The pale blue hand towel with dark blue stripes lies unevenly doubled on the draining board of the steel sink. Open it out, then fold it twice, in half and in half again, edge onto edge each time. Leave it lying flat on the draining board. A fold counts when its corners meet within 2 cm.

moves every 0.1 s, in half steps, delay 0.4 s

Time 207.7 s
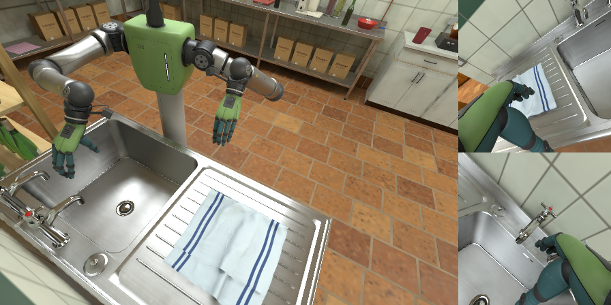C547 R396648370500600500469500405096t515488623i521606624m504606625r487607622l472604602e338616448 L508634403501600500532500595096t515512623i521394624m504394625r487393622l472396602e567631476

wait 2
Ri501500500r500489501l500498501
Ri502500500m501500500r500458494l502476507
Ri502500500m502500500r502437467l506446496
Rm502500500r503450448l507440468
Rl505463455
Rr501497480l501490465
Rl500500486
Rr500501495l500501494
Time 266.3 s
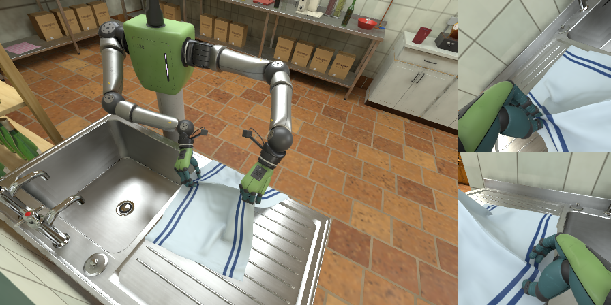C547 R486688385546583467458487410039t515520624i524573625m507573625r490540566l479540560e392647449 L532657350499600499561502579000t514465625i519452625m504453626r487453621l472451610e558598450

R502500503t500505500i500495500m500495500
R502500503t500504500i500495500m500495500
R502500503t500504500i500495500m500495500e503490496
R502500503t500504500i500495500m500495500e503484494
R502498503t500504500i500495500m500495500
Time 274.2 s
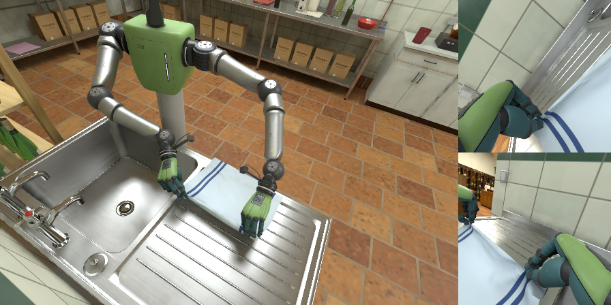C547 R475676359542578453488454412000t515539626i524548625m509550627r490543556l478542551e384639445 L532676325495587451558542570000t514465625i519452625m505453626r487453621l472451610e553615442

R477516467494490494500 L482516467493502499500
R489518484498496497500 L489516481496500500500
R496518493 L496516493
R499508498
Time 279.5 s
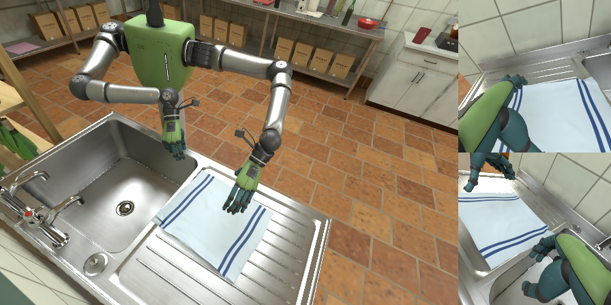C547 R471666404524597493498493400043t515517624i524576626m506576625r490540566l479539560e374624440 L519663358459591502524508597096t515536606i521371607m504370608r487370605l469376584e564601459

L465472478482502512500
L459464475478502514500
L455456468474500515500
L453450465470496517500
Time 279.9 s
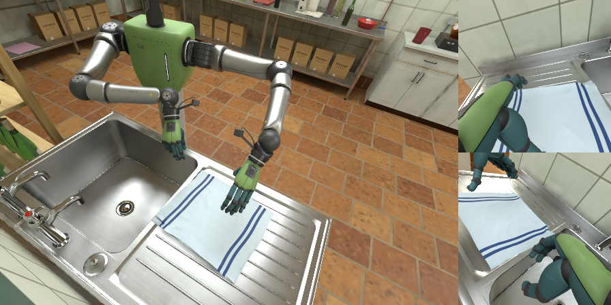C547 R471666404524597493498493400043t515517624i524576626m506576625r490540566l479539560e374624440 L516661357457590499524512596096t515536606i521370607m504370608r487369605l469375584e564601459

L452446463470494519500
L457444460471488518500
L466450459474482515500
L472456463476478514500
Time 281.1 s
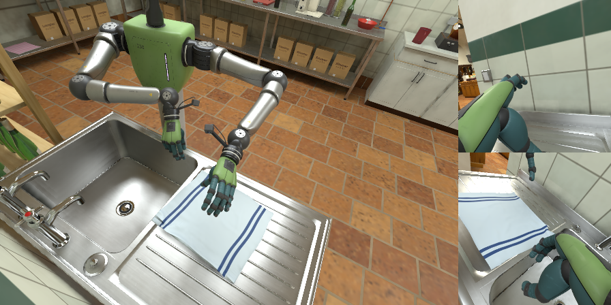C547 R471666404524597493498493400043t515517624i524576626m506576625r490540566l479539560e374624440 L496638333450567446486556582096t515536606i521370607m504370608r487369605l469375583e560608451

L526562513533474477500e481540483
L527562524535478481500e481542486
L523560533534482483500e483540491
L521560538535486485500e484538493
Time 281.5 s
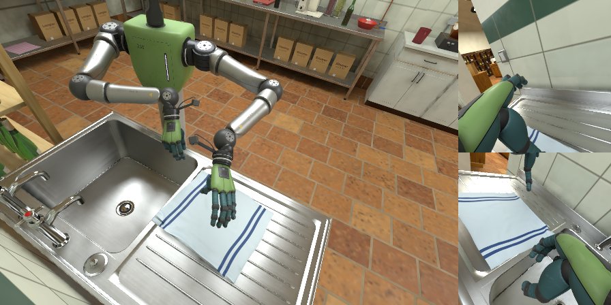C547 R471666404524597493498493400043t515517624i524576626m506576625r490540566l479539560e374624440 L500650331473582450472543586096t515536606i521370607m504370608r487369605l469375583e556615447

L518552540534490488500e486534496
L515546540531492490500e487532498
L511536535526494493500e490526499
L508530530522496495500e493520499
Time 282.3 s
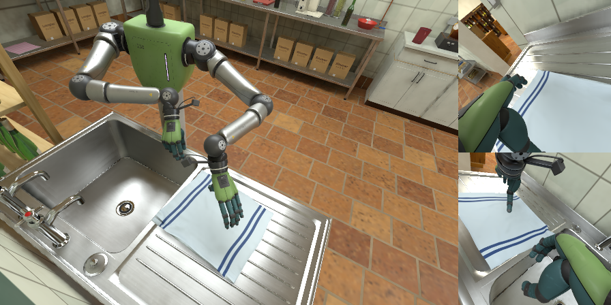C547 R471666404524597493498493400043t515517624i524576626m506576625r490540566l479539560e374624440 L510674347499600492459507591096t515536606i521370607m504370608r487369605l469375583e550631444

hold
L499516498
L498534497
L498546497
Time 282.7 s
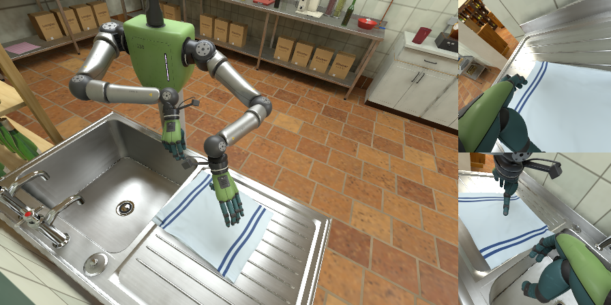C547 R471666404524597493498493400043t515517624i524576626m506576625r490540566l479539560e374624440 L511676350501600499459501591096t515536606i521370607m504370608r487369605l469375583e549633444

L499548498
L499542498
L498534497
L499518498
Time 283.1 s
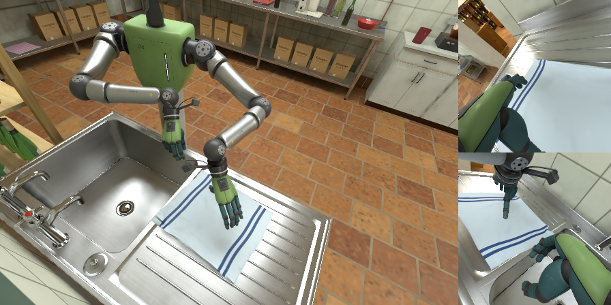C547 R471666404524597493498493400043t515517624i524576626m506576625r490540566l479539560e374624440 L510681350501600499459501591096t515536606i521370607m504370608r487369605l469375583e549634444

L500506500
hold
hold
L500506500
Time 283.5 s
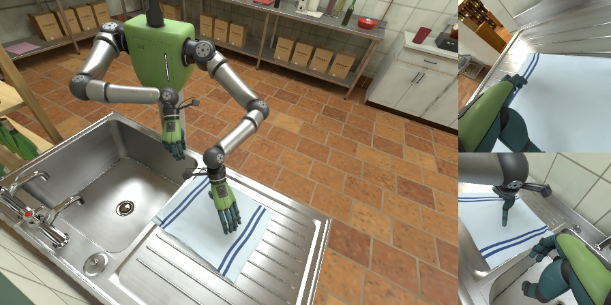C547 R471666404524597493498493400043t515517624i524576626m506576625r490540566l479539560e374624440 L510689349500600499459501591096t515536606i521370607m504370608r487369605l469375583e547638444

L500516500
L500522500
L500520500
L500516500
L500510500
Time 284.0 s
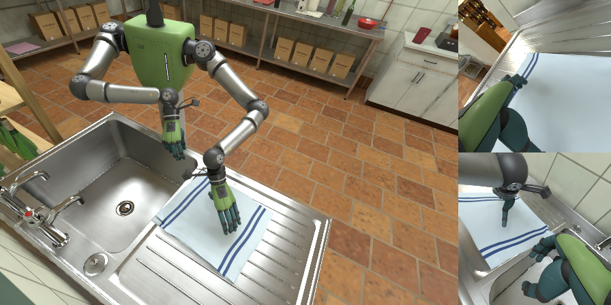C547 R471666404524597493498493400043t515517624i524576626m506576625r490540566l479539560e374624440 L510690349500600498459502591096t515536606i521370607m504370608r487369605l469375583e547638444

L500506500
L500506500
L502506495499502498500
L506504485499506498500
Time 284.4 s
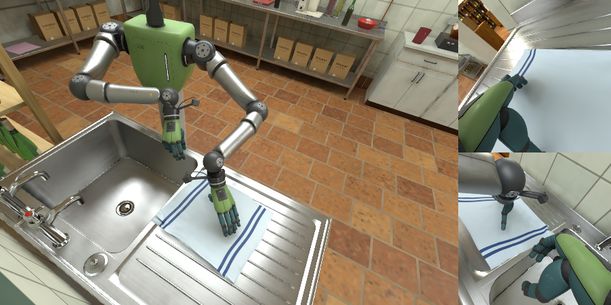C547 R471666404524597493498493400043t515517624i524576626m506576625r490540566l479539560e374624440 L510694349501600499459502591096t515536606i521370607m504370608r487369605l469375583e547640444

L509504472500510500500t500499501
L514504460500516500500
L519504448500522500500t500499502
L523504439498526501500m501501500
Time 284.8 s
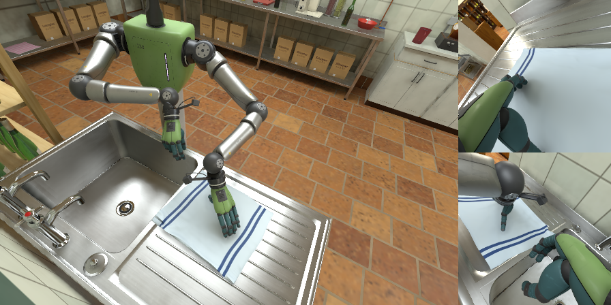C547 R471666404524597493498493400043t515517624i524576626m506576625r490540566l479539560e374624440 L510695349501600498460502591096t515537605i521370607m504369608r487369605l469375583e546640444

L522504442498528501500
L519504453497530499500t500499501
L515504462497530499500m500500501
L511504471497530499500t499499501
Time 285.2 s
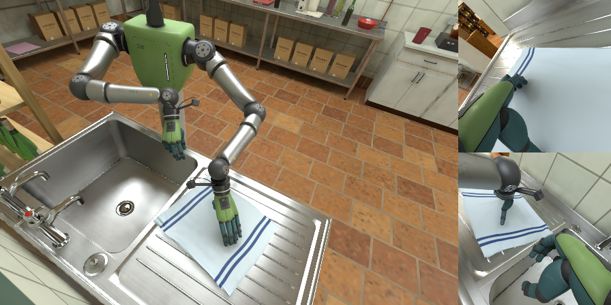C547 R471666404524597493498493400043t515517624i524576626m506576625r490540566l479539560e374624440 L513695340501600499470501596096t515537606i521370607m504369608r487369605l469375583e544640441

L509504479497530499500
L508506482497530499500
L506506483498530501500t498499501
L504506486498530501500
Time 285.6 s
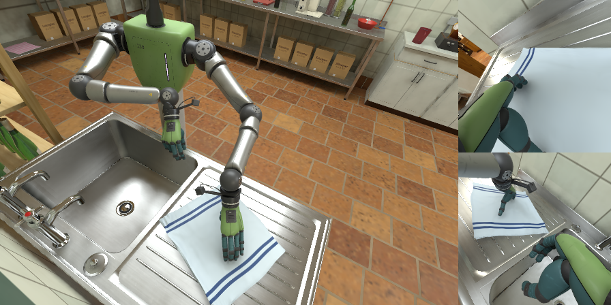C547 R471666404524597493498493400043t515517624i524576626m506576625r490540566l479539560e374624440 L517695330500600499492501600096t516537606i521370607m504370608r487369605l469375583e539639436

L502506495497530499500
L496506505497530499500t497498501m500501500
L491506509498528501500
L491506512498528501500
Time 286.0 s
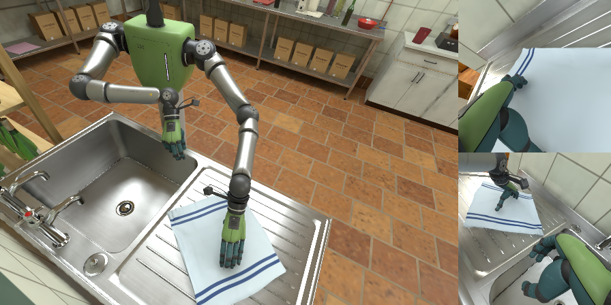C547 R471666404524597493498493400043t515517624i524576626m506576625r490540566l479539560e374624440 L519695326499600499514501599096t516537606i521370607m504369608r487369605l469375583e535639433

L489506513498530501500
L490506515498532501500
L486506517498530501500t500498502
L481506524498530501500
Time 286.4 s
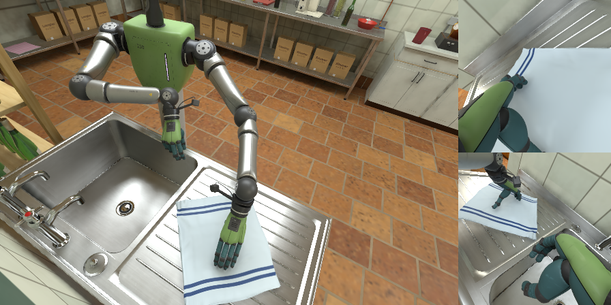C547 R471666404524597493498493400043t515517624i524576626m506576625r490540566l479539560e374624440 L518695326499600499534502594096t515537606i521370607m504370608r487369605l469375583e533639432

L477506533498530501500
L474506540498530501500t501498502
L470506544499530503500t502498502
L470506544499528503500t503498502
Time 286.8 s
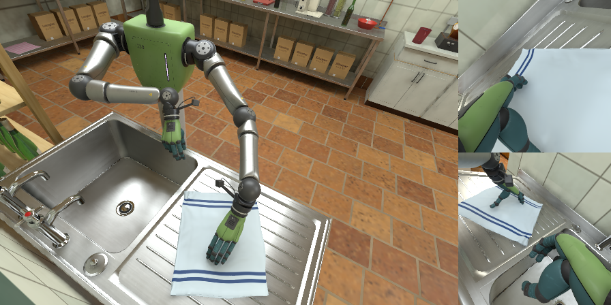C547 R471666404524597493498493400043t515517624i524576626m506576625r490540566l479539560e374624440 L515695329499600499554502584096t513537605i521370607m504370608r487369605l469375583e532639431

L472506543499528503500
L474506540499526503500m500499500
L477506533499520503500t503498502
L482506526499514503500t503498503
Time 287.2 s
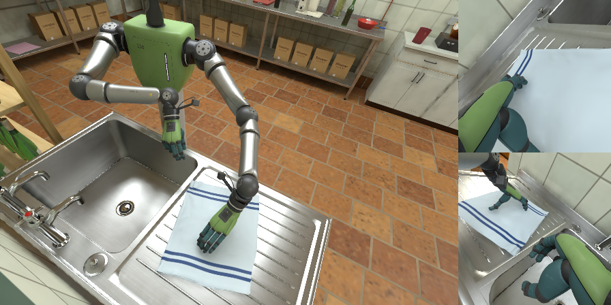C547 R471666404524597493498493400043t515517624i524576626m506576625r490540566l479539560e374624440 L510695337499600499572501570096t513536606i521370607m504370608r487369605l469375583e536641435

L490506515499510503500
L495506507m500501500
Lt503498502
hold
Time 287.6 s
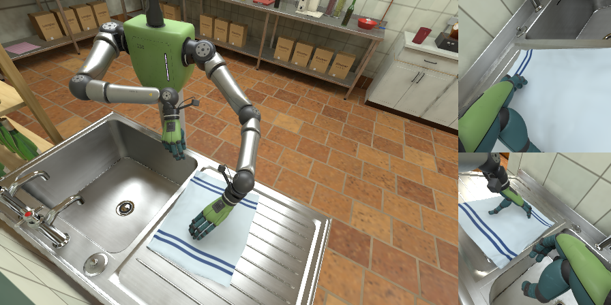C547 R471666404524597493498493400043t515517624i524576626m506576625r490540566l479539560e374624440 L504695345499600499583501555096t514537606i521370607m504369608r487369605l469375583e539642438

hold
hold
R501500490499502498500t500494500i500506500m500506500 L501482502
R501500481500506496500 L501454502t501497502
R499500469502510495500 L511426499497496504500t499499500
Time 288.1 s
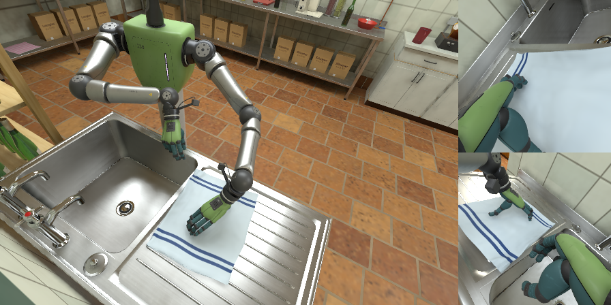C547 R471666404524597493498493400043t515517624i524576626m506576625r490540566l479539560e374624440 L503695347499600499586501551096t516537606i521370607m504370608r487369605l469375583e539643439

R499500457499514494500 L524416498498492505500t498501499
R498500444497520490500 L553422493498482505500t498502498
R496500436499524489500e518502499 L577438491499474503500
R496502436499524489500e521500500 L587452488498470501500
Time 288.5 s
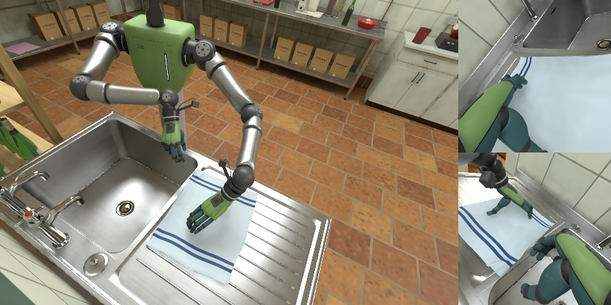C547 R471666401526596492495493400053t515513624i524581626m506581625r490540566l479539560e374625440 L503688347498600499586502552096t517534608i521370607m504370608r487369605l469375583e541641439

R496502440497520490500e522502502 L583462488499472503500
R496502452496516493500 L566470491499478503500
R497500465497514495500 L547478494498484501500
R499498482 L526488497498490501500
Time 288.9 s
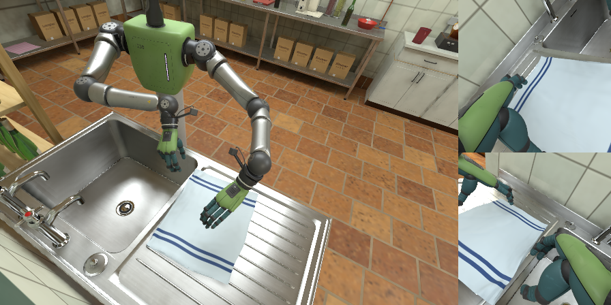C547 R471665388531594487479494403055t515512624i524582626m506582625r490540566l479539560e377626440 L516673345496600497576505564096t515536606i521370607m504370608r487369605l469375583e547635442

hold
R500500500
hold
R500502500 Lt500498503i500503503m500503503r500504503l501503503
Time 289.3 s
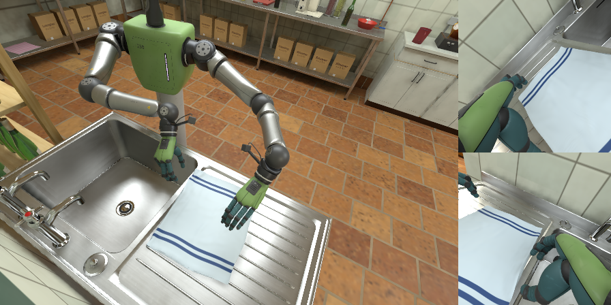C547 R471666378534592482467493406055t515512624i524582626m506582625r490540566l479539560e381626441 L529667344495600495565507575096t515536606i521370607m504370608r487369605l469375583e551631444

R501508493499500498500 L501508497501498497500t500492507i500508507m500508507r500509508l503507508
R503514485498500497500 L502514495501494497500t500489510i500512510m500511510r500513510l503509510
R504516482498500497500 L501516493500492500500t500490508i500513509m500512509r500513509l502508508
R503516485498498497500 L501518493502492499500t500492505i500513508m500512508r500513508l501510509
R503516485497498495500 L501518493502494499500t500495502i500513507m500513507r500512507l500511509
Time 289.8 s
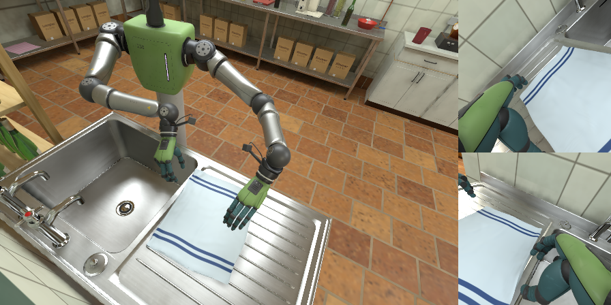C547 R471666378534592481467493406055t515512624i524582626m506582625r490540566l479539560e382627441 L529667343495600495565507576096t515535608i521372609m504372610r487371606l470377586e551631445

R503518480497500495500 L499518494502494499500t500496502i500511506m500512505r500511504l500510507
R504516482497500495500 L502518495502492499500t500496503i500510504m500512503r500512502l500509506
R503516485 L502518495500492500500t500494504i500510502m500511501r500511501l500509505
R502518483498500497500 L499518494500494500500t500492504i500510500m500512500r500513500l500510505
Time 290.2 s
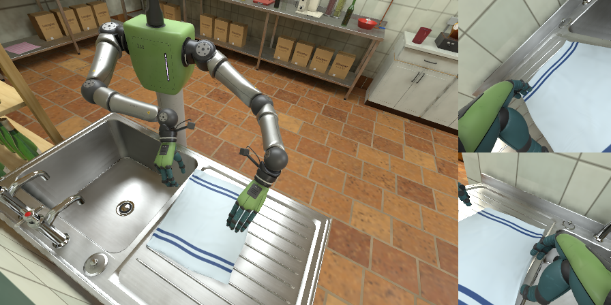C547 R472669374537591480468493406055t515512624i524582626m506582625r490540566l479539560e383629441 L530670342496600496560505580096t515523617i521388620m504387621r487388618l472389597e550632444

R504518482497498495500 L499518494501494497500t500489504i500511500m500512500r500512500l500509504
R502516483497498495500 L501518493501492497500t500486503i500511500m500512500r500512500l500510503
R502516483497500495500 L502516495502492499500t500489501i500512500m500511500r500505500l500509501e499498498
R504518482497500495500 L502516495502492499500t500489500i500504500m500505500r500505500l500505500
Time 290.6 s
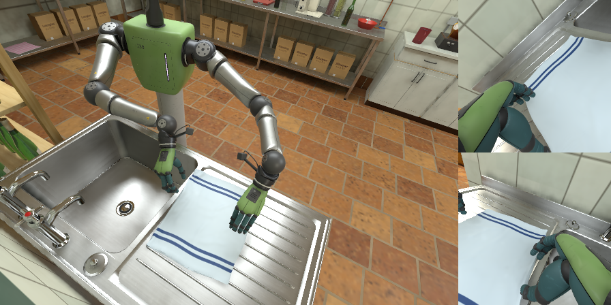C547 R472673370539589479468492406055t515512624i524582626m506582625r490540566l479539560e384631442 L530674341497600496556505583096t515517621i521402626m504402625r487403622l472402606e550633444

R504518482497500495500 L502516492500494500500t500490500i500504500m500503500r500504500l500502500
R502516483495500496500 L501518493500494500500t500489500r500503500
R502516483496500497500 L502518495502492499500t501500500i500501500l500501500
R505516484498498497500 L499518494502492499500t500496500i500504500m500503500
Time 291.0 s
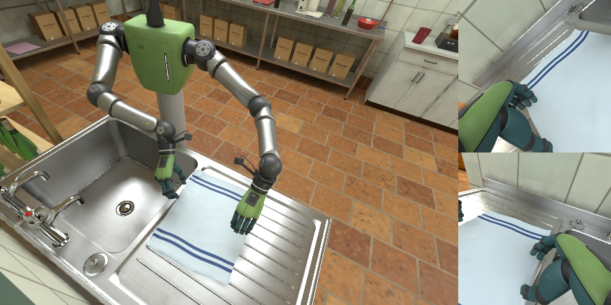C547 R473677366543587478468492406055t515512624i524582626m506582625r490540566l479539560e385634443 L530678339498600498551503586069t515501625i521417625m504417625r488415622l472416609e549634443

R505516484497498495500e510502501 L501518493501492497500i500501500m500501500
R502516483497500495500 L502518495501494497500
R502514483498500497500 L502516495500494500500t500500499
R501510490 L500510496500496500500t500494500i500503500m500501500
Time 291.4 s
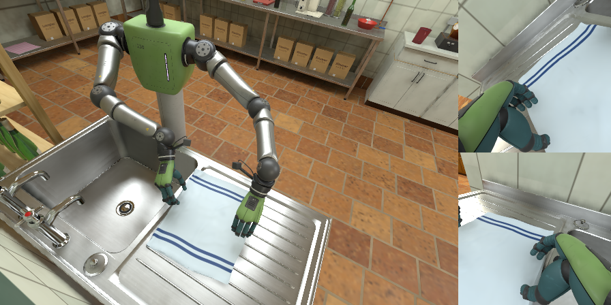C547 R474680362546585476468490406055t515512624i524582626m506582625r490540566l479539560e387636444 L530682338499600498546502589060t515493625i521419626m504419625r488418622l472417609e548634443

R501504497499500498500 Lt500498500i500499500m500499500
Lt500498500
Lm500499500
R500502500 L500502500
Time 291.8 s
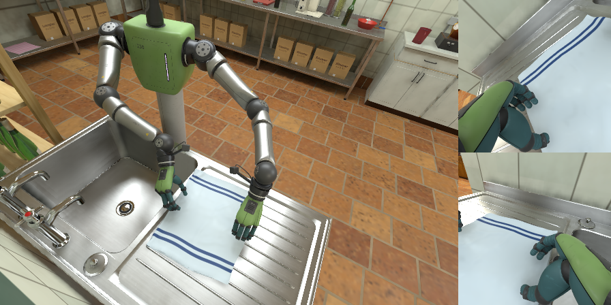C547 R475684358549584475469490406055t515512624i524582626m506582625r490540566l479539560e390637445 L531686336500600498542502591055t515490624i521420626m504420625r488418622l472417609e546636442

R497512499 L496512500
R499524498 L491522500
R499526498 L491524500
R499522498 L495520498
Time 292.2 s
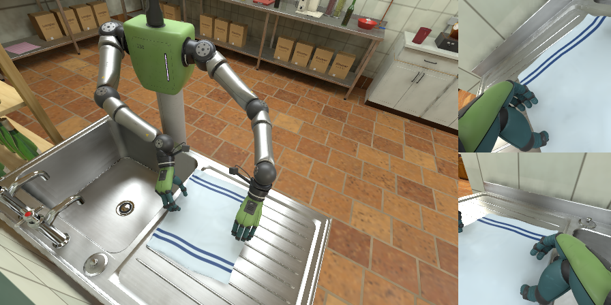C547 R475684358549583474468490406055t515512624i524582626m506582625r490540566l479539560e390637445 L530686336500600499542501591053t515487624i521419626m504419625r488418622l472417609e546636442

R500516500 L497514499
R500514500 L500514500
L500514500501498502500
R502510499
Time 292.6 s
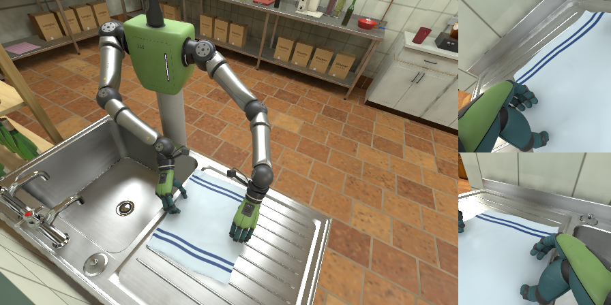C547 R475688358549583474468490406055t515512624i524582626m506582625r490540566l479539560e391639446 L529690336500600499542501591053t515487624i521419626m504419625r488418622l472417609e545638442

Rt497499501
Rt496499501 Lt502499500
hold
Rt495498500 Lt502498501
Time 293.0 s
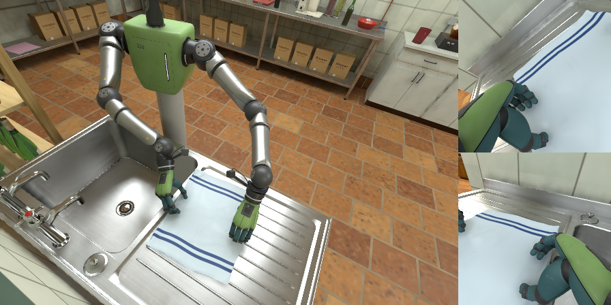C547 R475689358550583475469490406054t517513624i524582626m506582625r490540566l479539560e391640446 L528690336499600499541502591054t514488624i521419626m504419625r488418622l472417609e545638441

Rt497502500i500497500m500498501 Lt502496501i500503500m500502500r500503500l500503500
Rt498504500i500495500m500495501 L501512502t501494500i500505500m500505500r500505500l500505500
Ri500495500m500495500 Lt501495500r500505500l500505500
Rt498504500i500495500m500494500 Lt501495500i500505500m500505500r500505500l500505500
Rt498504500i500494500m500494500 Lt501495500i500505500m500505500r500505500l500505500
Rt498504500i500494500m500494500 Li500506500m500505500r500505500l500505500
Rt498505500i500494500m500494500 Lt501495500i500506500m500505500r500505500l500505500
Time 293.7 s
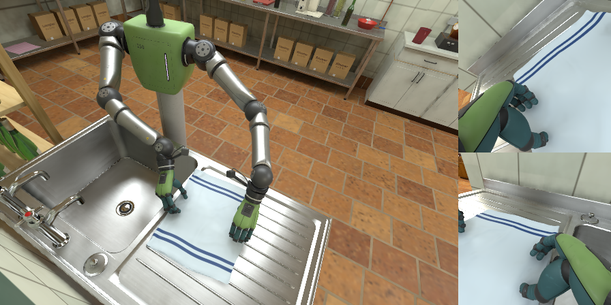C547 R475688358550583475469490405051t517514625i524579626m506580626r490540566l479539560e391639446 L529690336499600499541501591051t514487625i521422626m504421625r488421622l472420609e545638441

Rt497505500i500494500m500494500 Lt501495500i500506500m500505500r500505500l500505500
Rt497506500i500494500m500494500 Lt501495500i500506500m500504500r500505500l500505500
Rt497507499i500494499m500494499 Lt501494500i500506500m500504500r500505500l500505500
Rt497507499i500494499m499493499 Lt501494500i500506500m500504500r500505500l500505500
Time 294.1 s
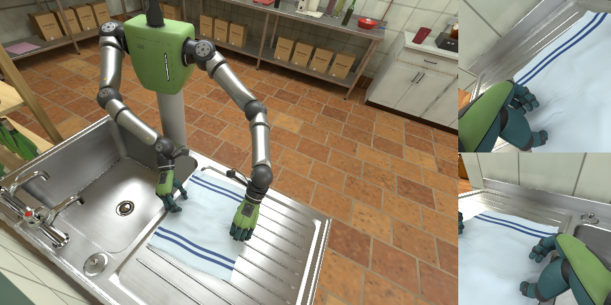C547 R475688358550583475469490406042t518516625i524572626m506574626r490540566l479539560e391640446 L529690336499600499541501591042t514485624i521428626m504428625r488427622l472426609e545638441

Rt498506499i500495500 Lt501494500i500506500m500504500r500505500l501505500
Rt498505500m499495500 Lt501494500i500507499m500504500r500505500l501505500
Rt499504500i500496500m500495500 Lt500494500i500507499m500504500r500505500l500505500
Rt499504500i500495500m500495500 Lt500494500i500506500m500504500r500505500l500505500
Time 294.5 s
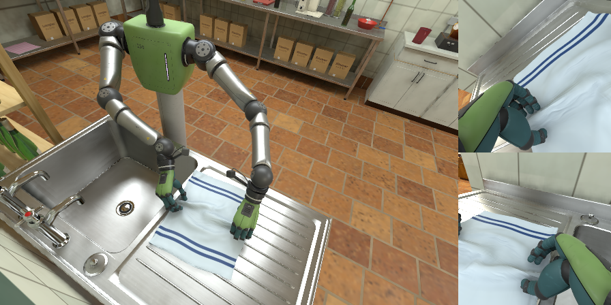C547 R475688358550583474469490406031t517521625i524564625m507569626r490540566l479539560e392640446 L528690336499600499541501591033t514482624i521435626m504433625r488434622l472432609e545638441

Rt499505500i500495500m499494500 Lt500494500i500504500m500504500r500505500l500505500
R500510500503500501500t499505500i500495500m499494500 Lt501494500i500505500m500504500r500505500l500505500
Rt500505500i500495500m499494500 Lt501494500i500506500m500504501r500505500l500505500
Rt500505500i500495500m499493499 Lt501494500i500505499m500504500r500505500l500505500
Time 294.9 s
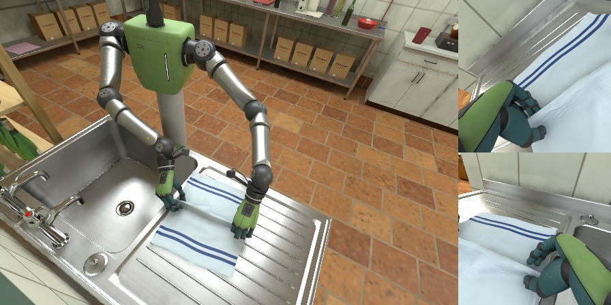C547 R475688358549583474469489406020t516528624i524559625m507566626r490540566l479539560e392640446 L528690336499600499541502591021t515476624i521443625m504439625r488440622l473439609e545638441

Rt500505500i499494499m499493499 Lt500494500i500505499m500505500r500506500l500506500
Rt500505500m499493499 Lt500494500m500505500r500505500
Rt500506500m499493500 Lt500499500m500505500
Rt500507499m499493499 Lm500505500
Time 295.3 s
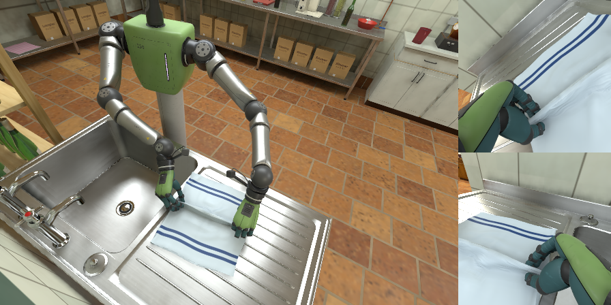C547 R474688357549583474469489406010t515533625i524553626m507564626r490540566l479539560e392639446 L528690336499600499541502591009t515470624i521448626m504444625r488446622l472445609e545638441

Rt500509499m499493499 Lt501493498m500501499
Rt500504499i500498500m500492499 Lt501486496i499505498m500501498
Lt502480494i499509497m500502498
Rm499492499 Lt502480493i499510496
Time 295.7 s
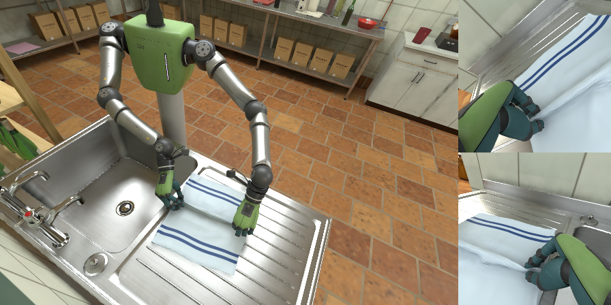C547 R474688357549583474469489406004t515536625i524549625m507560626r490540566l479539560e392639446 L528690336499600498541502591002t515467625i521451625m504449625r487453622l472451609e545638441

Rm499492499
R502514503m499492499
Rm499491499 Lm501504498
Rt501511497i498495498m499494497
